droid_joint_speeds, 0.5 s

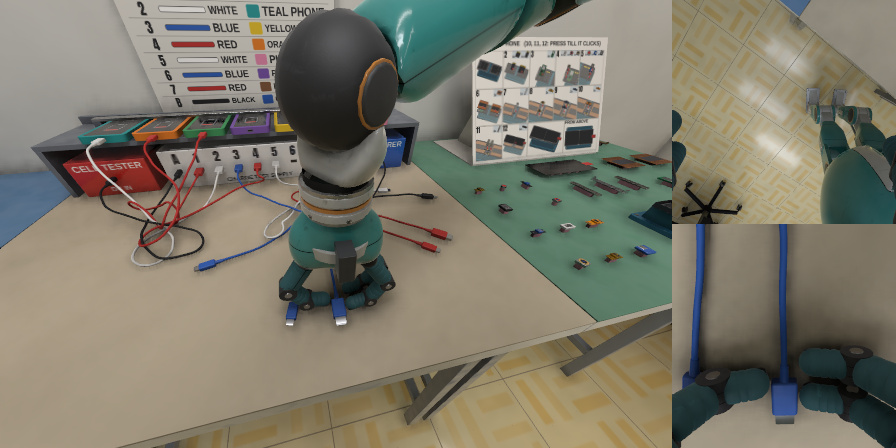R joints 64 60 -84 132 62 -77 -147, 278 -177 -1, 0 -1 -100, -57 -82 1, 17, tips 0 -17 129, 12 17 130, -12 16 130. L joints -4 145 30 86 -36 101 -69, 346 331 490, 0 0 -100, 0 -100 0, 126, tips 0 75 145, 12 -74 147, -12 -74 147. Torso joints 487. Base. Head -46 39. Camera 168 -61 255, 54 -56 -63, -72 -70 0

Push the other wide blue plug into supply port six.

[0.00, 0.00, 0.00, 0.00, 0.00, 0.00, 0.00, 1.00, 0.000, 0.027, -0.011, 0.000, -0.022, -0.009, 0.000, -0.023, -0.009, 0.00, 0.00, 0.00, 0.00, 0.00, 0.00, 0.00, 0.00, 0.000, 0.000, 0.000, 0.000, 0.000, 0.000, 0.000, 0.000, 0.000, 0.000, 0.000, 0.000, 0.000, 0.00, 0.00]
